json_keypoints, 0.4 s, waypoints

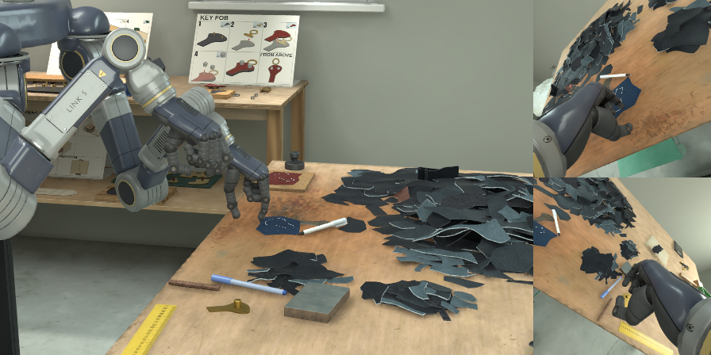R 470 -275 173, 0 0 -100, 100 9 0, 10, tips 18 29 106, 18 65 108, 6 43 74, -10 40 66, -22 39 59. L 486 21 27, 1 0 -100, -100 -2 -1, 20, tips 15 -23 125, 14 -73 126, 7 -44 74, -10 -40 66, -21 -39 59. Base. Camera 851 -1585 532, -19 95 -25, 98 20 0
{"right": {"points": [470.6, -275.0, 292.6, 455.1, -276.1, 172.6, 485.5, -273.4, 172.6], "thumb": [17.7, 28.8, 106.4], "index": [17.7, 65.1, 107.9], "middle": [6.3, 43.4, 73.7], "ring": [-9.7, 40.1, 66.1], "little": [-21.7, 39.3, 59.2]}, "left": {"points": [485.4, 21.3, 146.6, 466.0, 20.6, 26.5, 506.2, 21.3, 26.7], "thumb": [14.9, -23.2, 124.6], "index": [13.8, -73.0, 126.0], "middle": [6.6, -43.8, 74.4], "ring": [-9.6, -40.2, 65.7], "little": [-21.2, -38.7, 59.3]}, "base": [0.0, 0.0, 0.000]}

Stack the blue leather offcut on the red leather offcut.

{"right": {"points": [470.1, -275.1, 292.6, 454.1, -276.2, 172.7, 485.7, -273.5, 172.6], "thumb": [17.7, 28.7, 106.4], "index": [17.7, 64.9, 108.0], "middle": [6.3, 43.5, 73.9], "ring": [-9.8, 40.1, 66.2], "little": [-21.6, 39.3, 59.2]}, "left": {"points": [542.4, 27.2, 157.7, 514.0, 23.0, 37.8, 570.3, 31.2, 37.6], "thumb": [14.8, -11.0, 124.6], "index": [14.9, -82.8, 125.1], "middle": [6.5, -43.8, 74.5], "ring": [-9.6, -40.2, 65.9], "little": [-20.5, -38.9, 59.6]}, "base": [-0.1, 0.2, 0.000]}
